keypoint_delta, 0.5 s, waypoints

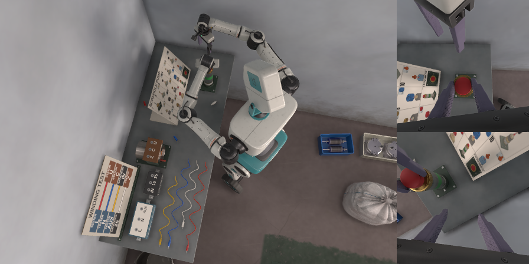R -33 1685 1046, 0 100 0, -63 0 78, 76. L -14 1670 907, 1 92 39, 100 0 -3, 41. Base. Camera 1912, -4 96 28, 100 4 0

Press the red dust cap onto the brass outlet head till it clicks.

R500500501500501499500501499 L499498502495501497508501496 B500500500
